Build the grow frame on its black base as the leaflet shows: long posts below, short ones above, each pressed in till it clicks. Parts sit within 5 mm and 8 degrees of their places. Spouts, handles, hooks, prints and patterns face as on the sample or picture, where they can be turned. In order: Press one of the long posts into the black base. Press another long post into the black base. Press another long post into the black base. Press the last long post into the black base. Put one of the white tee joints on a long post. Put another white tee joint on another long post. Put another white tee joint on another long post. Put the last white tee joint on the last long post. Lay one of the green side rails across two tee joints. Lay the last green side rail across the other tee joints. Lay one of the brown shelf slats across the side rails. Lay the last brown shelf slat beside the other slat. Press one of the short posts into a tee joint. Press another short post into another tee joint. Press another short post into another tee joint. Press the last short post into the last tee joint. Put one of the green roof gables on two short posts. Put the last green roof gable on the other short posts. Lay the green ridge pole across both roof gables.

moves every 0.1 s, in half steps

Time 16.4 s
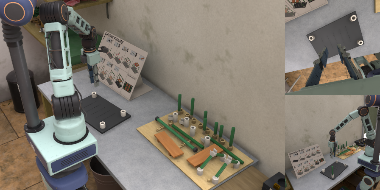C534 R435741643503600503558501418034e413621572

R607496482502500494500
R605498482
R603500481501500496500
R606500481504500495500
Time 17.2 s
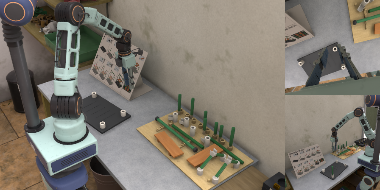C534 R482741635508599506557500418034e428622574

R606502481504500495500
R605504482504500495500
R606504481504500495500
R606504481502500494500
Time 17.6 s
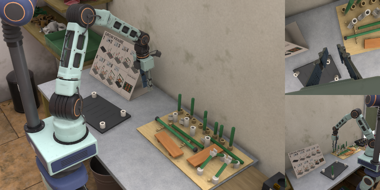C534 R505742631511599508558500418034e438625578

R605506482502500494500
R605506482504500495500
R605508482504500495500
R606508481504500495500e554534514
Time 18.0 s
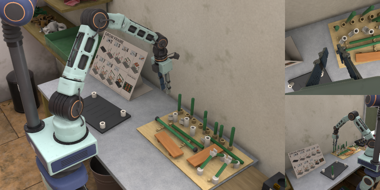C534 R529743627514599510558500418034e450631581

R605508482504500495500e555536513
R605508482502500494500
R604512479
R599514483502500497500
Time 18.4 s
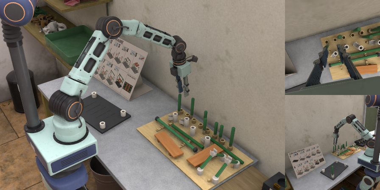C534 R551746623516598511558500418034e464640583

R581516487
R557514490
R526508494
hold
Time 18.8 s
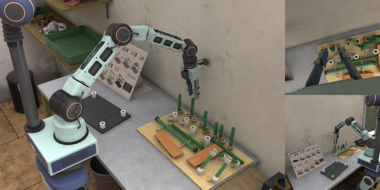C534 R562748621516598512558500418034e474648583

R499500502
R499500502
hold
R500500500
R500520500
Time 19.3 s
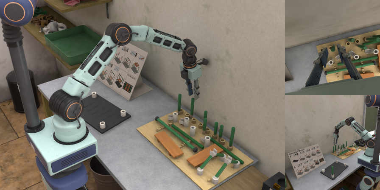C534 R562748621517598512558500418034e473647583

R500548500
R500558500
R500548500
R500526500
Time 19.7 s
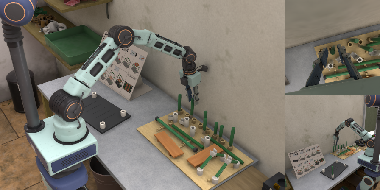C534 R562758621517598512558500418034e476651585

R500510500
hold
R500500500501500498466
hold
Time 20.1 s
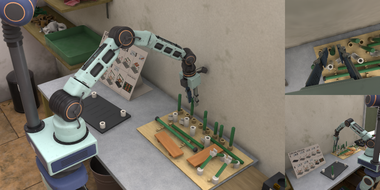C534 R562760621517598512558500418033e476652585

hold
hold
hold
hold
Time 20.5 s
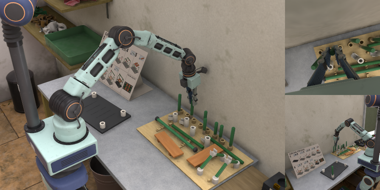C534 R562760621517598512558500418015e476651585

hold
hold
R498468499
R490438500
R461424499
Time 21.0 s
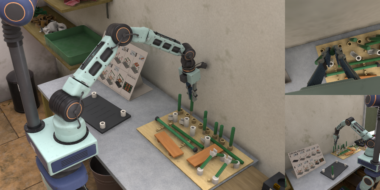C534 R560751621518598513558500418015e474648583

R432432502
R409446506
R397462509
R392476516
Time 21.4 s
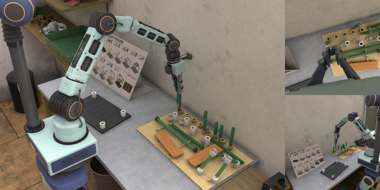C534 R540740623518597513558500418015e458634579

R391482517e423460491
R390488522e427466491
R391492524
R391496527
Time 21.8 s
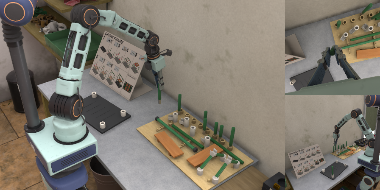C534 R516738628518598512558500418015e442625576

R393498531
R394500534
R395504535
R396506538
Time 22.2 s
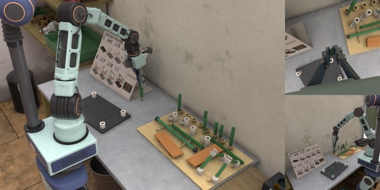C534 R492738635518598512558499418015e430621573

R396506541
R397508543
R399508547500500500500
R402510550
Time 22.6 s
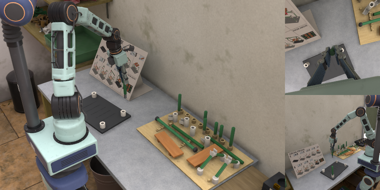C534 R470740645518598512557499418015e422621573

R400512553
R404512554e457516525
R407512556
R406514561
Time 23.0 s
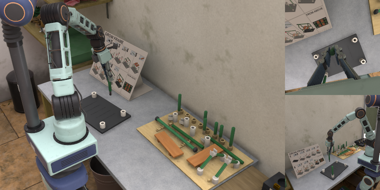C534 R448742657518598511557499418015e412624579

R408518562
R411520564
R416520565
R432522557
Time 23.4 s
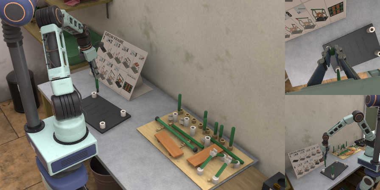C534 R429747670518598511557499418015e404631587

R449520542
R472512524
hold
hold
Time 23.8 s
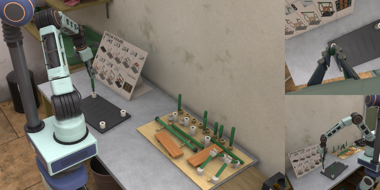C534 R424749675518598512558499418015e401636592

hold
R502514501
R502528501
R502536501
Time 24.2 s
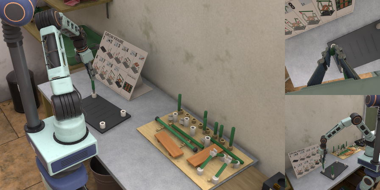C534 R425753675518598512557499418015e401637593

R500534500
R500532500
R502532501
R503530502
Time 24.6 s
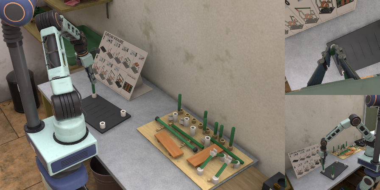C534 R425758675518598512558500418015e400639596

R503538502
R503540502
hold
hold
R502518501
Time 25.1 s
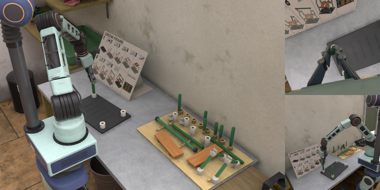C534 R425758675518598513558500418015e400640596

R502500501
R501494498
hold
hold
R502494501
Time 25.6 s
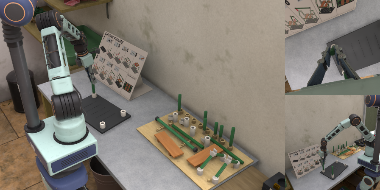C534 R425758675517598512558500418015e401639595

R502494501500500500514
hold
hold
R498502499498500499500
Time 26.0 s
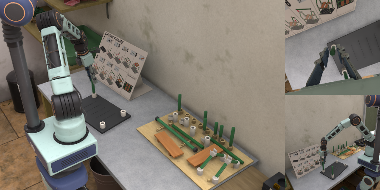C534 R425757675517598512557500418029e401638595

R498498499
R500470500e494490488
R503444500
R512444494
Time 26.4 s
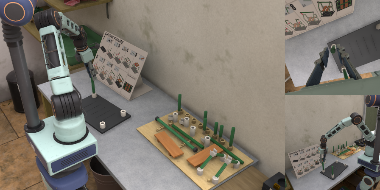C534 R425750675518598512558500418029e400636593

R531458488
R561474478499500502500
R585484468498500503505
R599492463496500505500
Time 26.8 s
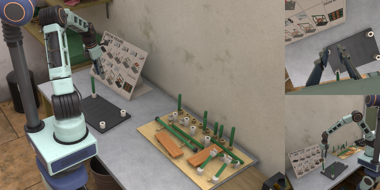C534 R440744670516598511558500418034e407631588

R600494464496500505500
R601496463496500505500
R601498463495500504500
R601498463495500504500
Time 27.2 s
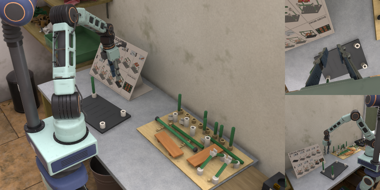C534 R462743662512599508558500418034e419629587

R600500464498500503500
R601500463498500503500
R604500462496500505500
R603500464496500505500
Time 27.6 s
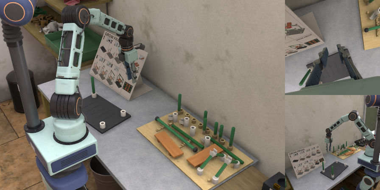C534 R485743654509599506558500419034e431630587

R601502463496502505500e549518511
R601502463495502504500
R600504464496500502500
R603504464498500503500
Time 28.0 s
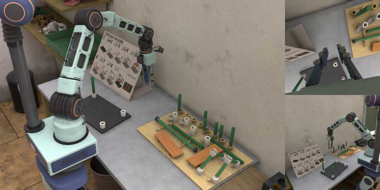C534 R507744646505600503558500418034e443634590

R601504463496500505500
R603506461496500505500
R603508464498500503500
R603508464498500503500
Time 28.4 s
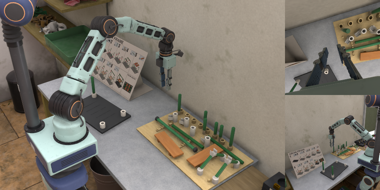C534 R530745638501600501558500418034e458642591

R596510466498500503500
R581514470
R560514479
R533508489
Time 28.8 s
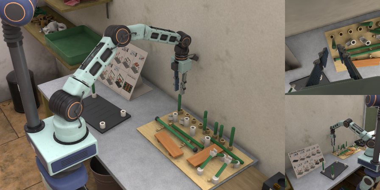C534 R546748632499600500558501418034e472652590

hold
R500500500
hold
R498504499
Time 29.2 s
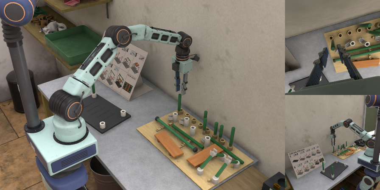C534 R546748632500600501558500418034e472653590

R497520498
R498536496
R500542497
R500540497
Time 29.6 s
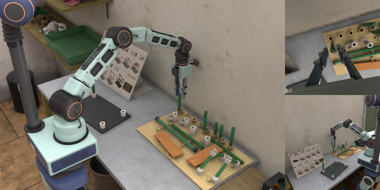C534 R546756631500600500558500418034e473654590

R500532500
R500522500
R500512500
R500504500
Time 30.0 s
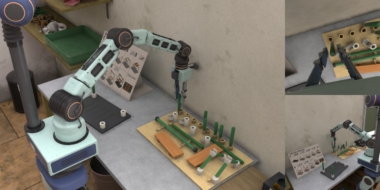C534 R546760631500600500558500418034e474656591

hold
R500500500500500500466
hold
hold
hold
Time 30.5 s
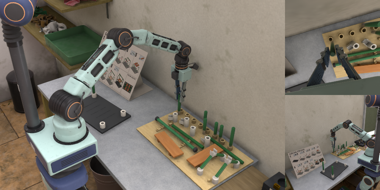C534 R546760631500600500558500418016e474656591

hold
hold
hold
hold
R494474498
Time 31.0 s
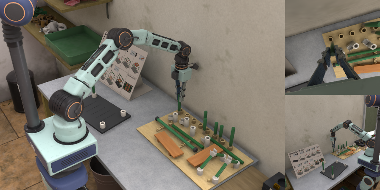C534 R545759631500600500558500418015e474656591

R484450495
R451444486e453446493
R421456480e432430488
R402466475
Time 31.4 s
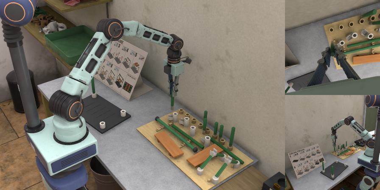C534 R533748628501600501558500418015e464645588

R392476471
R392486471
R390490472
R390492472
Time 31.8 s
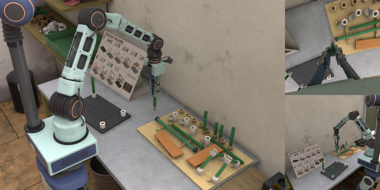C534 R509745621501600501558500418015e448630580

R392494471
R392498471
R390500472
R391502473
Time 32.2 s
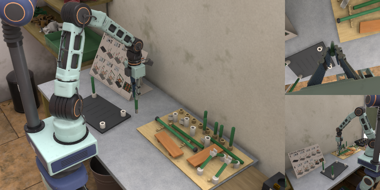C534 R485745615501600501558500418015e435621569

R392502471
R390504472
R392506471
R392510471
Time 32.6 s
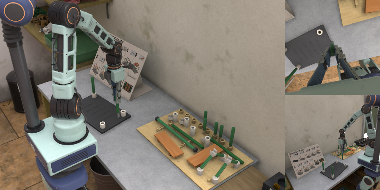C534 R462746608501600500557500418015e427615556

R396512473
R414516479
R436518483
R464512491
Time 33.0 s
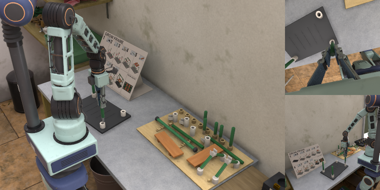C534 R444749604501600500557499418015e423614549

hold
R500500500
hold
R500502500
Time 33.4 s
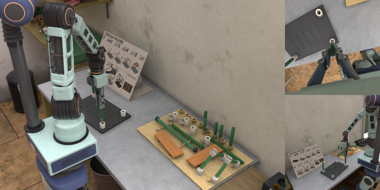C534 R444749604500600500557500418015e423614548

R502512501
R503522502501500498500
R500528503
R499528502
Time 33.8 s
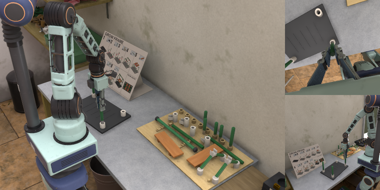C534 R444754604501600500557500418015e423614553

R500530500
R500528500
R500528500
R500528500e496508532
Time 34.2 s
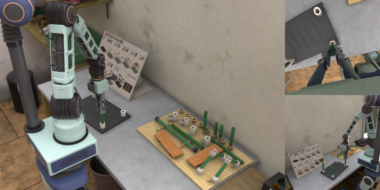C534 R444758604501600501557500418015e424615558

R500530500
hold
hold
R500512500
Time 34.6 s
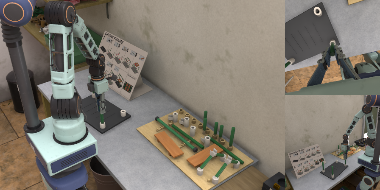C534 R444758604501600501557500418015e423615558

R500498500
R500494500
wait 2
R500494500500500500514
hold
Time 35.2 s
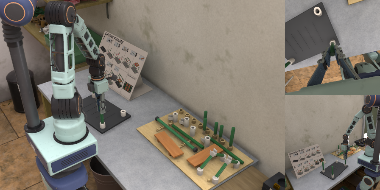C534 R444758604501600501557500418015e423615557

hold
hold
R500496500
R500472500
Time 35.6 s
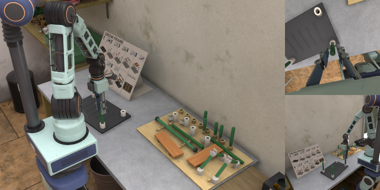C534 R444757604501600501557500418029e423615556

R503448500
R514446495
R530458490
R559472484
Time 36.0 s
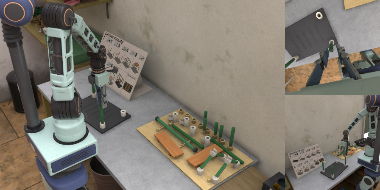C534 R447746603501600501557500418029e424613545

R585484475500500500505
R597494472502500497500
R602496473502500494500
R604496472502500494500
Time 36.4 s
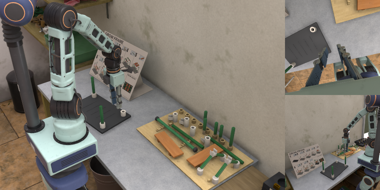C534 R468744598502600503558501418034e426613545

R604498469502500494500
R603500471502500494500
R603498471503500492500
R602500473503500492500
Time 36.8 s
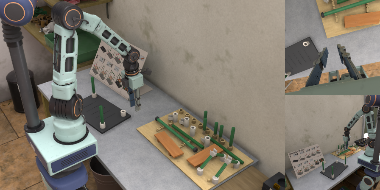C534 R490743591506600505558501418034e431615551

R603500471503500492500
R604500472502500494500
R604500472502500494500
R603500471505500494500e551522532
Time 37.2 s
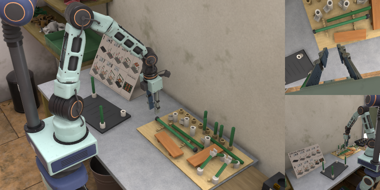C534 R513743585509599507558500418034e441618559

R603502471505500494500e554524527
R602502473503500492500
R603502471502500494500
R603500471502500494500
